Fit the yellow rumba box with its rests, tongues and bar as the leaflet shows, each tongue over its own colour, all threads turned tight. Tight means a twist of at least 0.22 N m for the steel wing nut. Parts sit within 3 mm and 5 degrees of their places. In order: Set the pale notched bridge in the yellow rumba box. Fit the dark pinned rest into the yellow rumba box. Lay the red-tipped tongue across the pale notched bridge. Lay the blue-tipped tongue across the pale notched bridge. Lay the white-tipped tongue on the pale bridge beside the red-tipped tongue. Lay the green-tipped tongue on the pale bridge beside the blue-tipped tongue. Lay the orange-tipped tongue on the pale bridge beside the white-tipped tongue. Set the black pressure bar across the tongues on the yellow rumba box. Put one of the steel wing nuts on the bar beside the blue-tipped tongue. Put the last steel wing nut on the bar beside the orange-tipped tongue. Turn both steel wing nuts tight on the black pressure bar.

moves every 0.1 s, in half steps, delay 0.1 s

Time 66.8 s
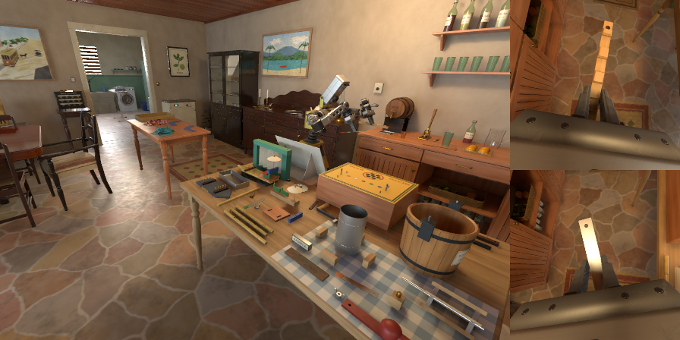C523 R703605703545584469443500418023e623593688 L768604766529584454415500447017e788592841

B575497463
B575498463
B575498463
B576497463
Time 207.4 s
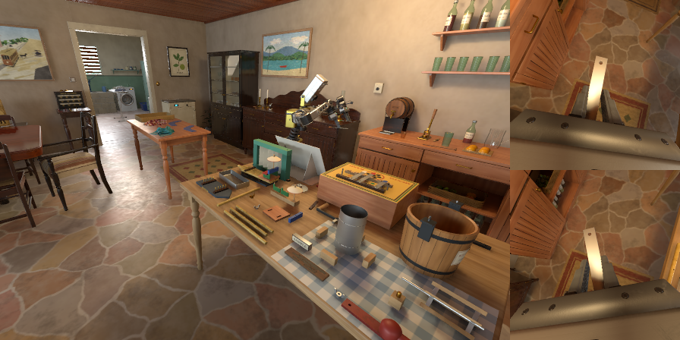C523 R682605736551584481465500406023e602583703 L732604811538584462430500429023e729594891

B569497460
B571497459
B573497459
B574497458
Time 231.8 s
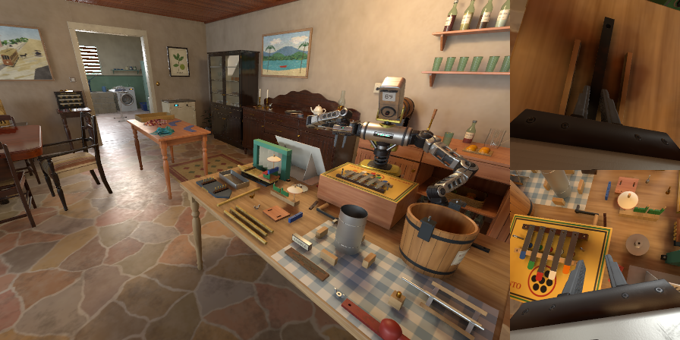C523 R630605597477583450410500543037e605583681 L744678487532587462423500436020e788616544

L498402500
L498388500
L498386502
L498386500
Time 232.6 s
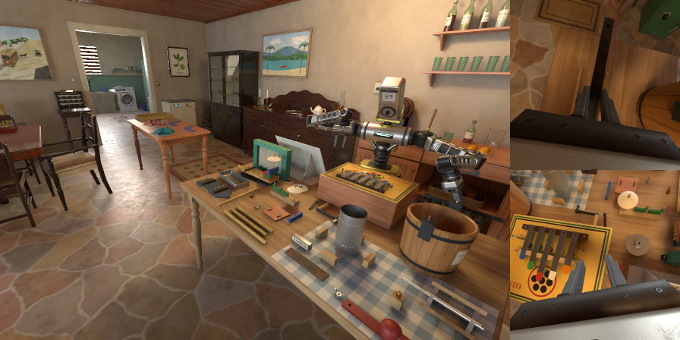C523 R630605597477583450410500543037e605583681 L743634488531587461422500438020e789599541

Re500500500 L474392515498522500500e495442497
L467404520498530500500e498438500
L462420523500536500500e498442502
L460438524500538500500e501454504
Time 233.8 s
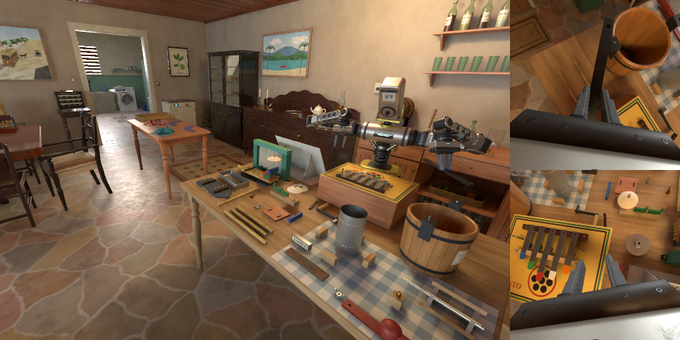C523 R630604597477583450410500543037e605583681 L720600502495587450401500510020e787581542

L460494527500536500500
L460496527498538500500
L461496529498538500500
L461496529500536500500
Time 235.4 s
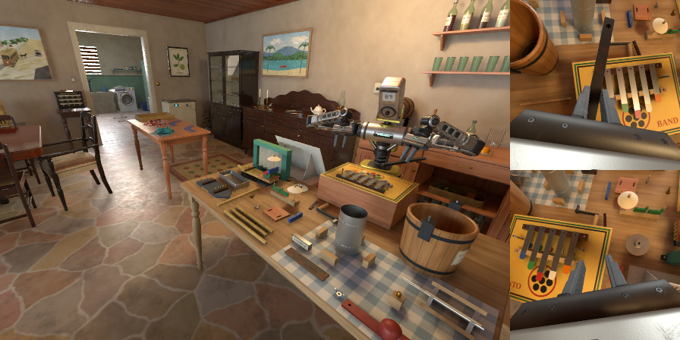C523 R630605597477583450410500543037e605583681 L685599528453587485470500595020e776583539

L465496531500536502500
L465496531500536500500
L465496531500536500500
L465498533500538500500
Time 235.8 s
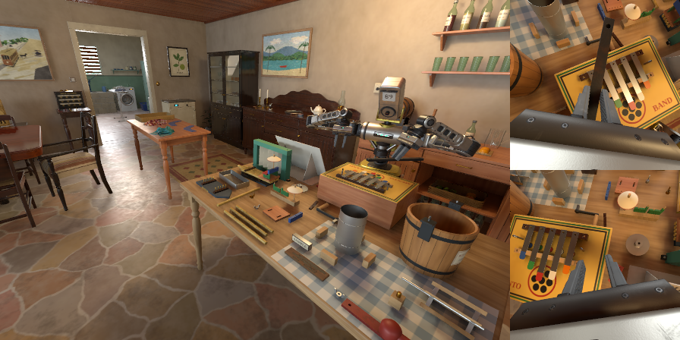C523 R630605597477583450410500543037e605583681 L678599534450587499497500600020e768583539

L467498532498538500500
L467496530498536502500
L467496530500536502500
L467496530500538500500
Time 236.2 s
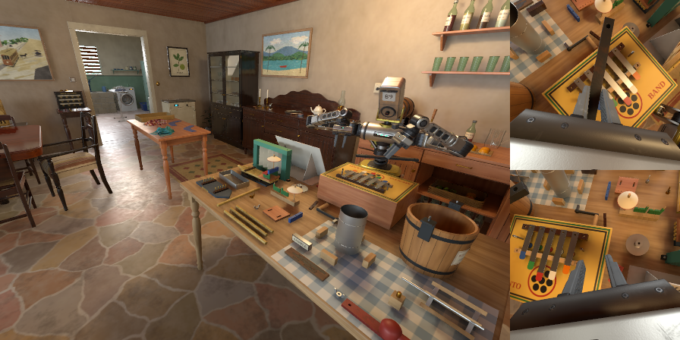C523 R630605597477583450410500543037e605583681 L670599541452587512526501597020e760584539

L467498530500538500500
L467500530500536500500
L469506530500536500500
L469516530500536502500
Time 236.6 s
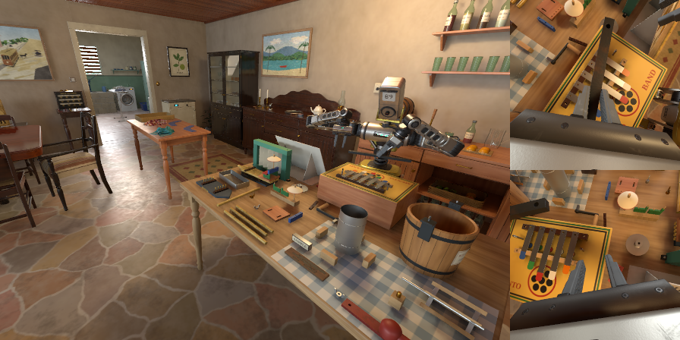C523 R630605597477583450410500543037e605583681 L663600548458587526553500585020e749584541

L471528530500536500500
L476544523500530500500
L483558517500522500500
L491564508500512500500
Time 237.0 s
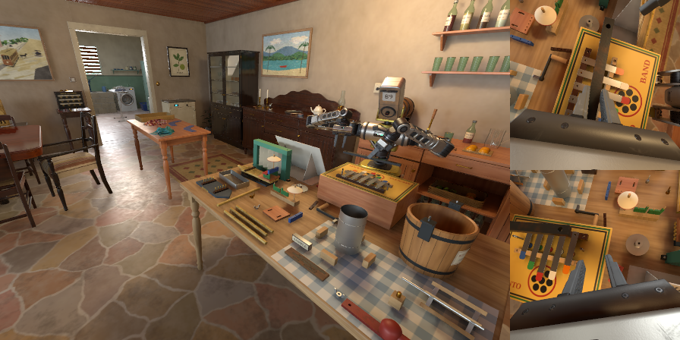C523 R630605598477583450410500543037e605583681 L657608553466587536572500569020e742589543

L496562503
L500560500
L502558502
L502546500
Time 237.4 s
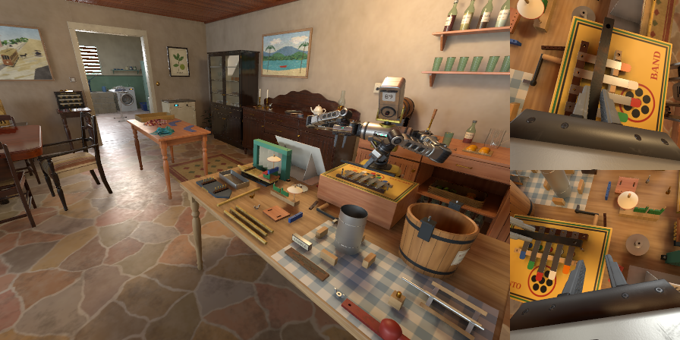C523 R630605597477583450410500543037e605583681 L656622554467587537574500567020e743596543

L502534500
L500516500
hold
L500496500
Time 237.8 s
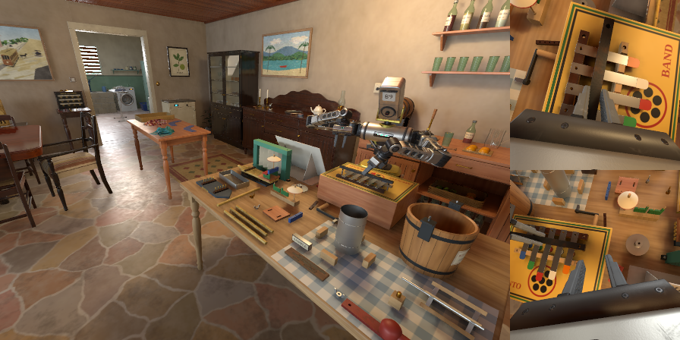C523 R630605597477583450410500543037e605583681 L656629554467587537574500567020e744599542

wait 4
L503498504502502502500
L503502506
L503506504
L500510502500502500500
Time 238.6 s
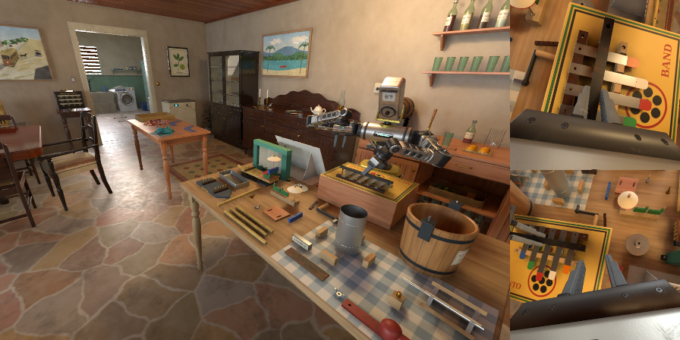C523 R630605597477583450410500543037e605583681 L656630555467586538575500566020e744600542

L500514500
L500518502
L500518502
L500520502
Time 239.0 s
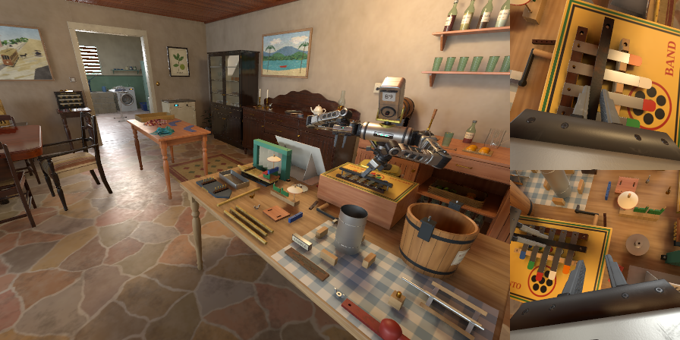C523 R630604597477583450410500543037e605583681 L656633555467586538575500566020e745602542

hold
L500500502
hold
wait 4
L500502502500500500513
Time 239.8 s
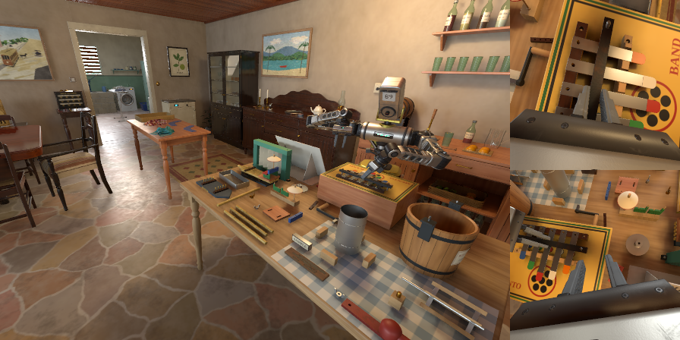C523 R630605597477583450410500543037e605583681 L656635555467586538575500566020e745603542

hold
hold
hold
L500492498
L500478498
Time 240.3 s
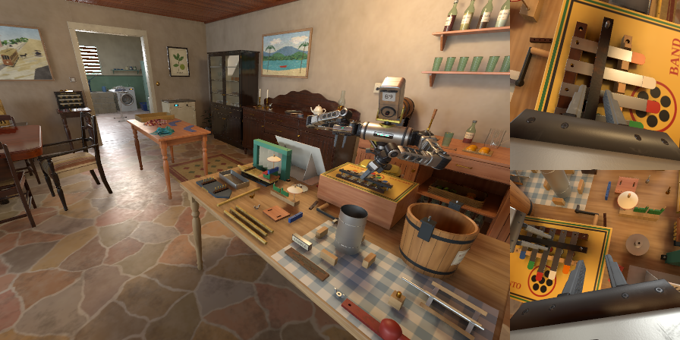C523 R630605598477583450410500543037e605583681 L656636555467586538575500566033e745602542

L508464499500492500500
L520456496500480500500
L529456493500470500500
L533468490502466502500
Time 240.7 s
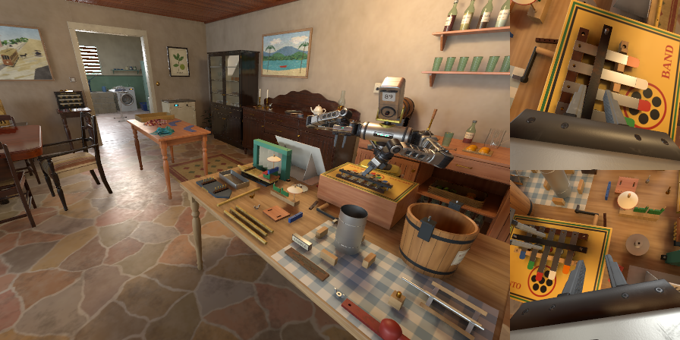C523 R630605598477583450410500543037e605583681 L659628554463586534568500573033e750599541

L535478490502464502500
L537482489500464500500
L537480491500464500500
L537480491500462502500
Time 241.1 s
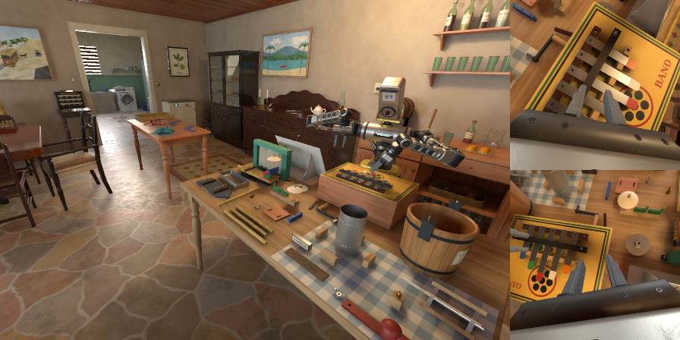C523 R630605598477583450410500543037e605583681 L667623552455586523546500589033e762597538

L537480489502462502500
L537480489502464500500
L537480489500464500500
L537482489500462502500
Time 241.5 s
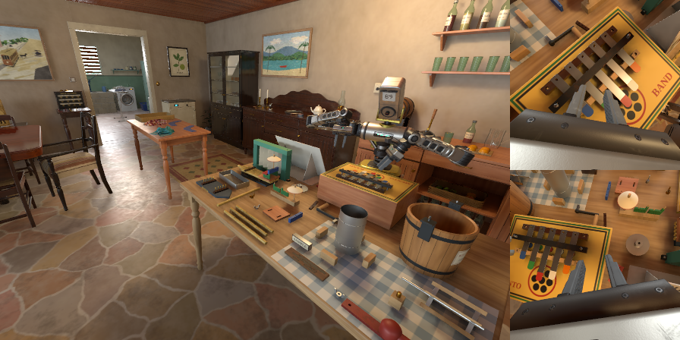C523 R630605598477583450410500543037e605583681 L675618550449585510520500598033e772595538

L539482489500462502500
L539480489500464500500e535480504
L539480489500464500500e536476506
Re500496502 L539480489500462500500e532482508
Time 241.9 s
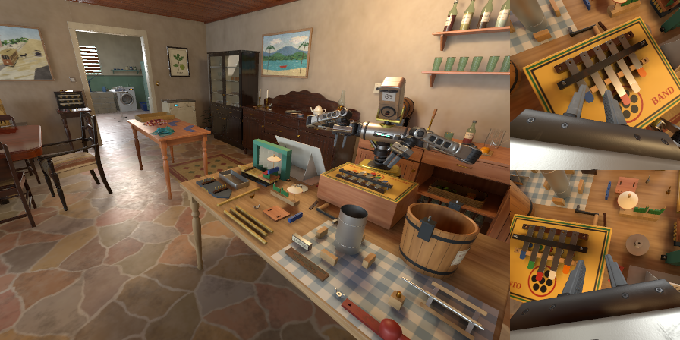C523 R630604597477583450410500543037e605583681 L683614547447585495491500600033e780591539

L541482489500462500500
L539478489500464502500
L541482491500464500500
L541480489500462500500
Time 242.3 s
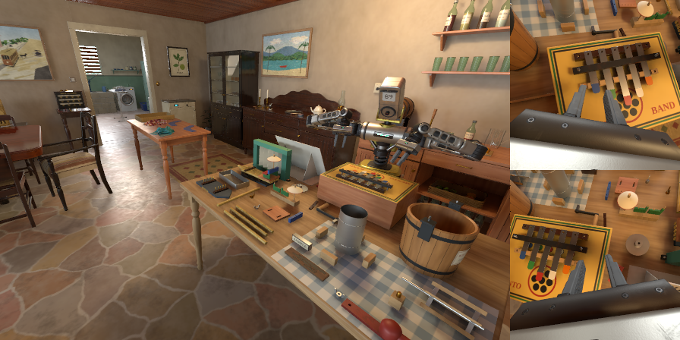C523 R630605598477583450410500543037e606583682 L692609545450584481464500593033e786588540

L539480489500464500500
L539482491500466500500
L533486492500470500500
L521490494500480500500
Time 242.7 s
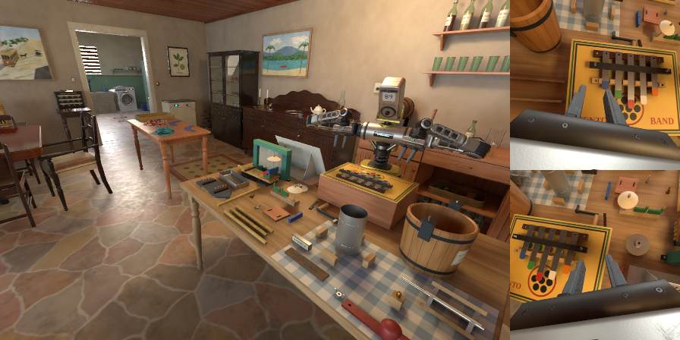C523 R630605598477583450410500543037e606583682 L700605543456584468441500580033e789586541

L511494496500490500500
L504498499500496500500
hold
hold
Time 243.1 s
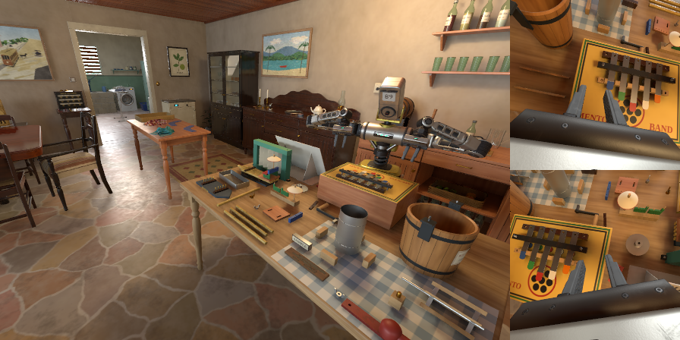C523 R630605598477583450410500543037e606583682 L703604542458584465435499576033e789585542

hold
B498500498
B492500490
B483500479
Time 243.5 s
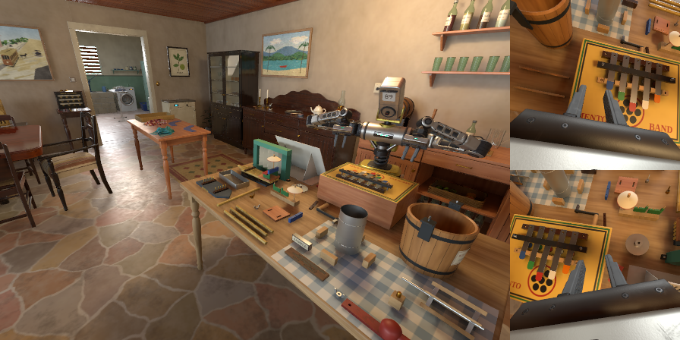C523 R630605599476584451410500544037e607583684 L702605543458584465436499577033e789585542

R501498504 B473501468
R501498504500500500500 B464501459
B457502449
B451503441
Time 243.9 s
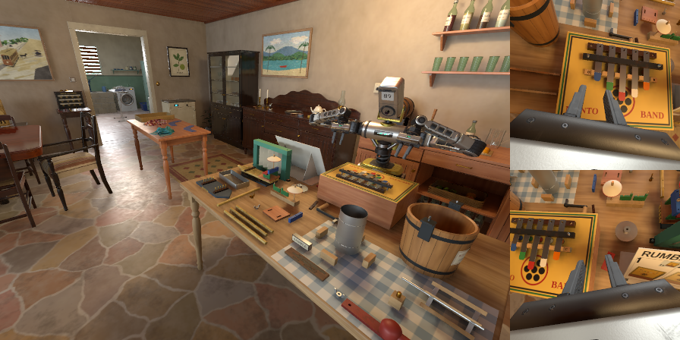C523 R634605623470584454416500554037e620583710 L698604559454584471445500584033e784585547

R500500502 L498500502 B445503434
B441504429
R501498504 B438504425
B435505423
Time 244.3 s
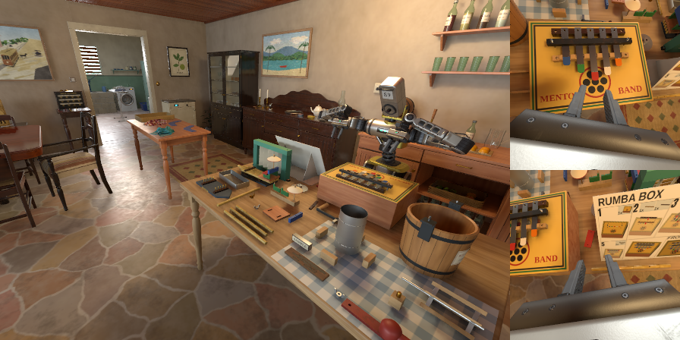C523 R646605664461584461429500571037e652583751 L695605587449584481464500593033e777585557

B434505421
B435505422
B438505424
B441504428
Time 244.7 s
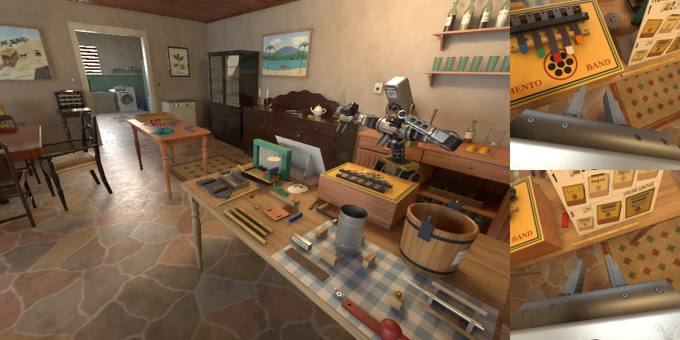C523 R670604704453583471448500585037e696583788 L700604618446584493487500599033e772585569

B445503433
B450503440
L500500498 B456502448
R499502496 B464501457
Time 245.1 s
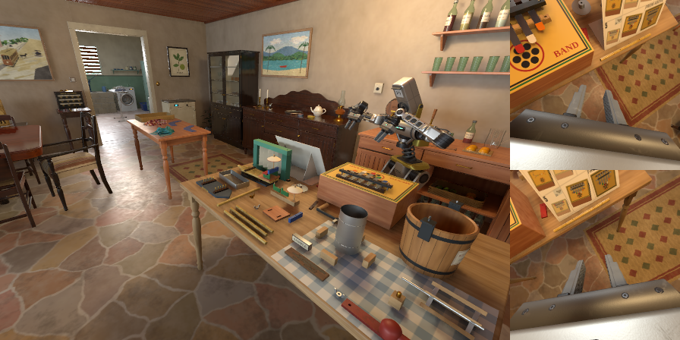C523 R695604731448583480465500594037e736583809 L709604641446584503506500600033e770585580

B472501467
R496502499 B481501477
R497500496 B490500488
R497500496 L499502496 B499500495
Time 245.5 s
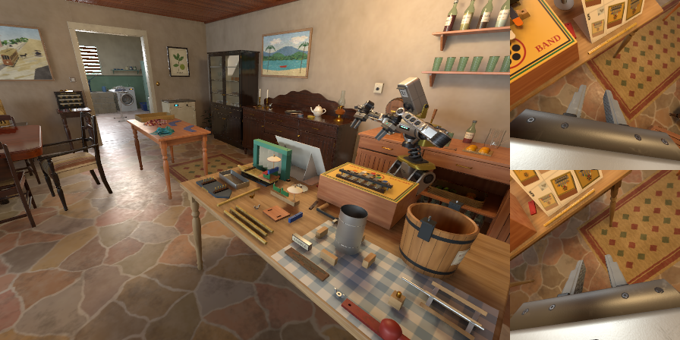C523 R707604740447583484472500596037e753583815 L714604650446584508514500599033e770585584

B506500494
B513500488
B519499481
L498500502 B525499475
